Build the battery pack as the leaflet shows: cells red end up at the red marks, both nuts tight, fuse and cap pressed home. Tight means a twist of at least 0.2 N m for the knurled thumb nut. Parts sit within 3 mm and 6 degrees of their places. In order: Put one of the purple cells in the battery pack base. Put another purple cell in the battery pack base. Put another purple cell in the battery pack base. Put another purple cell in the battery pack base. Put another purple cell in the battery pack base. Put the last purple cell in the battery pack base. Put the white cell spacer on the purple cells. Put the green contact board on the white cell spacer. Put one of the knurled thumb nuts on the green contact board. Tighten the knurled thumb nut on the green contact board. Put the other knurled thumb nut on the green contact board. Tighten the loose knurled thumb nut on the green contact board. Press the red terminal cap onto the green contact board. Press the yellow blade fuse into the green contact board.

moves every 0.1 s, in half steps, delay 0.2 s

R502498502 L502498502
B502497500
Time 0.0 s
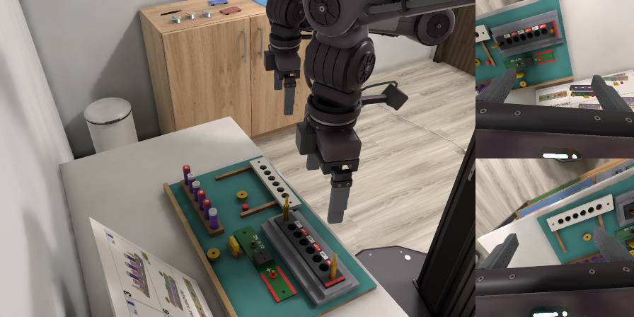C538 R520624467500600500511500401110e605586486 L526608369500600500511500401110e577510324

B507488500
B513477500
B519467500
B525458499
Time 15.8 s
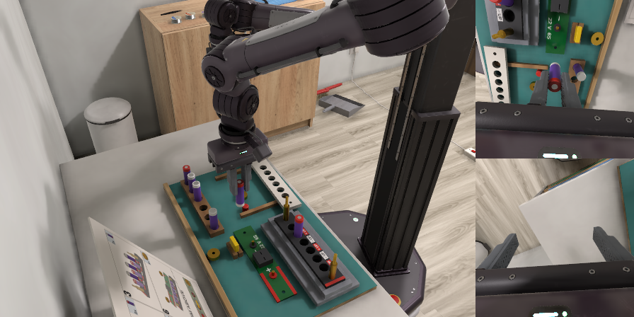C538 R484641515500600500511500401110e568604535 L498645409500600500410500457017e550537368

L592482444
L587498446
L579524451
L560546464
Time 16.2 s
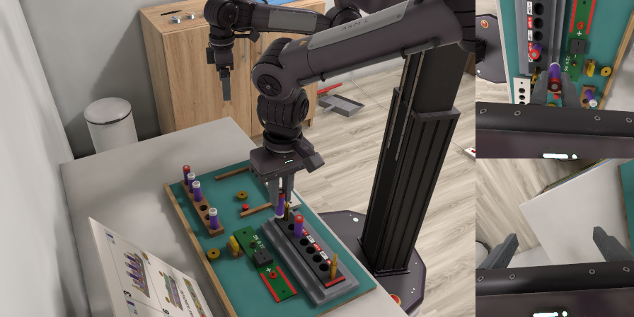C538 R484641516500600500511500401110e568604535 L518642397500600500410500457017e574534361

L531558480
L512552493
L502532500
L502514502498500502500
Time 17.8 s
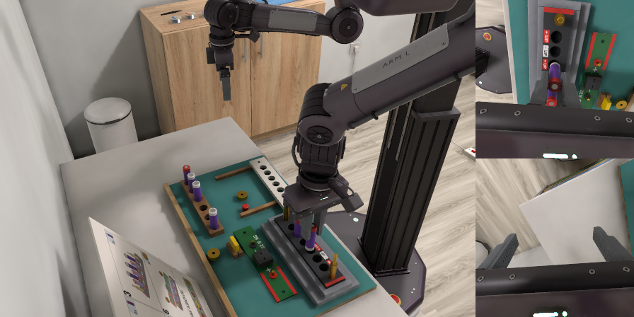C538 R484641516500600500511500401110e568604535 L529656390500600500410500457017e576536361

L502514502
L502516502
L502516502
L502514502
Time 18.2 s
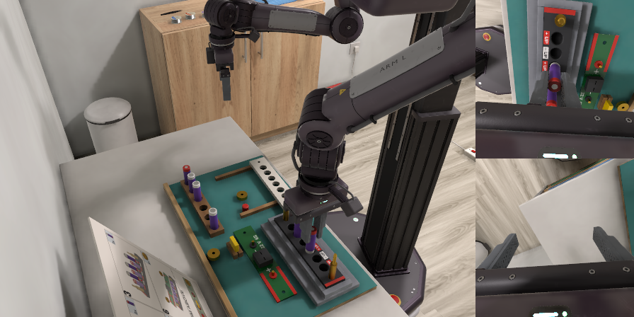C538 R484641516500600500511500401110e568604535 L529659390500600500410500457017e574537362

L502508502
hold
hold
L502500502500502500515
hold
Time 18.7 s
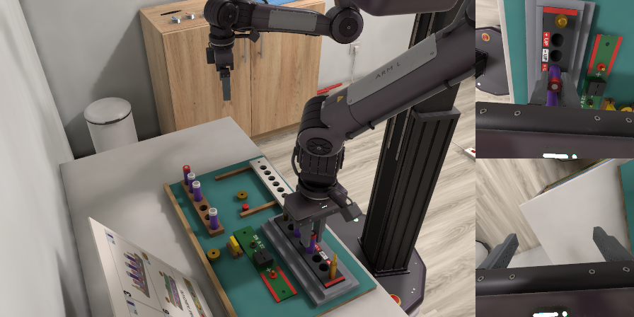C538 R484641516500600500511500401110e568604535 L529661390500600499410500457017e573537362

hold
hold
hold
hold
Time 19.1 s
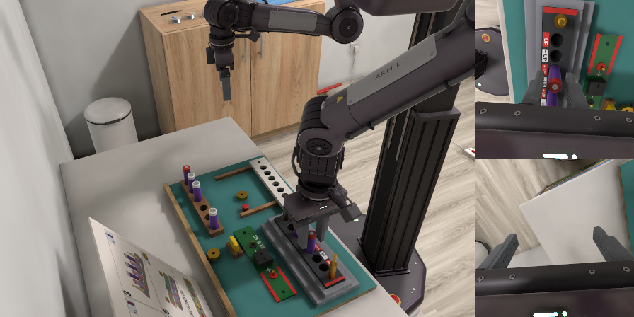C538 R484641516500600500511500401110e568604535 L529661390500600500409500458032e573537362

L502486502
L500468502
L496448506
L489432513
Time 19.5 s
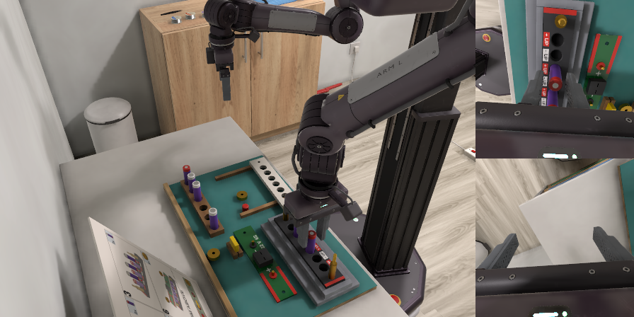C538 R484641516500600500511500401110e568604535 L529658390500600500409500458032e575536361

L472438530
L447466552e436500506
L428490565
L421498570
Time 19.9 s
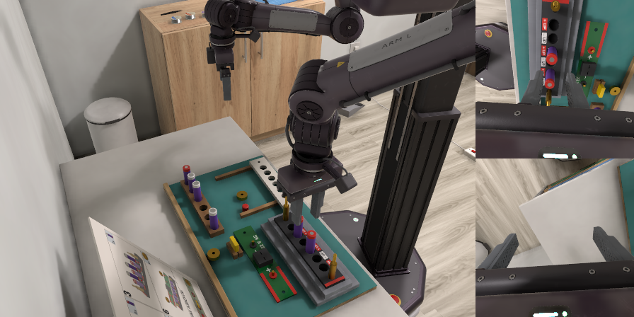C538 R484641516500600500511500401110e568604535 L522647396499600500409499458032e572535362

L423502571
L425502571
L427502573e403512549
L425502573e406508557
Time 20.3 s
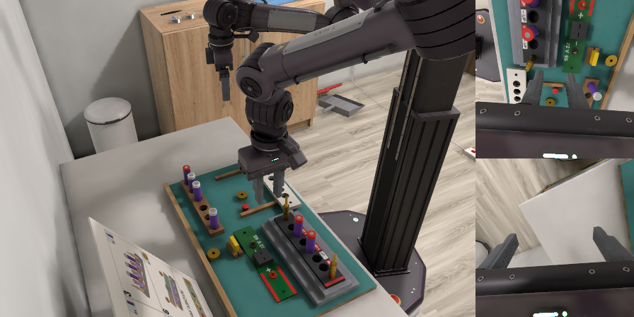C538 R484641516500600500511500401110e568603535 L504647411500600499409500458032e550538368

L421502572
L423502571
L425502571
L425502571
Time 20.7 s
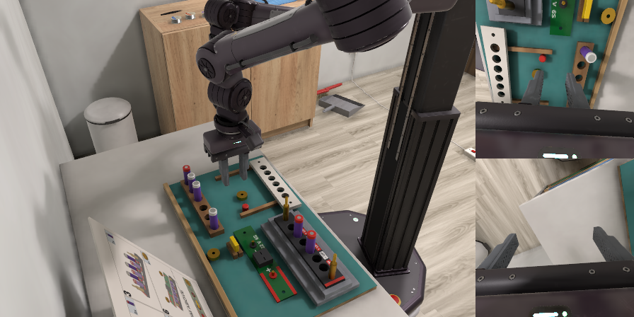C538 R484641516500600500511500401110e568604535 L486648427500600499409500458032e531541382

L425502571
L425502571
L432514565
L445538552
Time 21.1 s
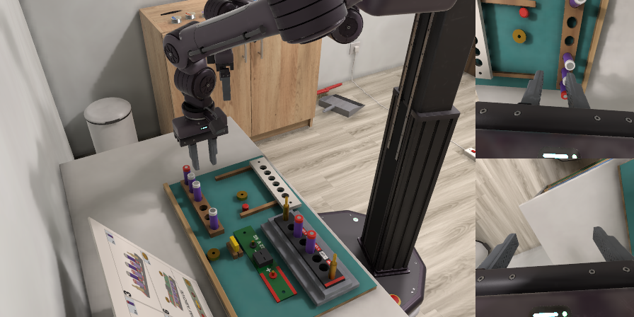C538 R484641516500600500511500401110e568604535 L469649443500600500409500458032e517544400

L466556532
L487564513
L500554500e498528536
L504534498
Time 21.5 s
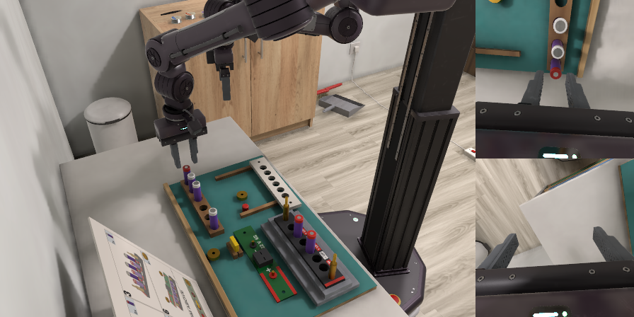C538 R484641516500600500511500401110e568604535 L460660451501600499409500458032e513552416

L502514500
hold
hold
hold
